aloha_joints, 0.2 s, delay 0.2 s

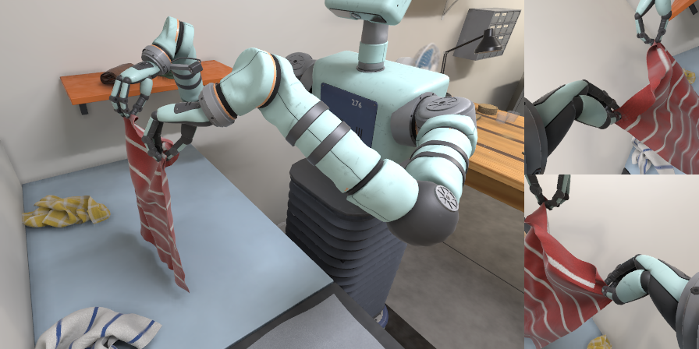R joints 66 34 -8 105 76 -112 56, 597 -155 1161, 35 13 -93, 87 31 37, 0, tips 14 35 102, 18 48 104, 4 49 104. L joints 80 44 -36 98 81 -82 52, 597 51 1161, 30 -20 -93, -77 52 -36, 0, tips 13 -35 103, 18 -47 105, 3 -45 104. Torso joints 236. Base. Camera 729 511 1414, -49 -69 -53, -82 56 3
[1.404, 0.776, -0.629, 1.704, 1.421, -1.440, 0.914, 0.00, 0.013, -0.035, 0.103, 0.018, -0.047, 0.105, 0.003, -0.045, 0.104, 1.144, 0.597, -0.133, 1.824, 1.318, -1.951, 0.975, 0.01, 0.014, 0.035, 0.102, 0.018, 0.048, 0.104, 0.004, 0.049, 0.104, 0.236, 0.000, 0.000, 0.000]

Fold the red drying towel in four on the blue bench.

[1.418, 0.784, -0.616, 1.684, 1.438, -1.438, 0.890, 0.00, 0.014, -0.042, 0.100, 0.017, -0.040, 0.102, 0.003, -0.044, 0.104, 1.175, 0.579, -0.129, 1.799, 1.308, -1.954, 0.961, 0.00, 0.014, 0.038, 0.101, 0.018, 0.045, 0.103, 0.004, 0.048, 0.104, 0.235, 0.000, 0.000, 0.000]
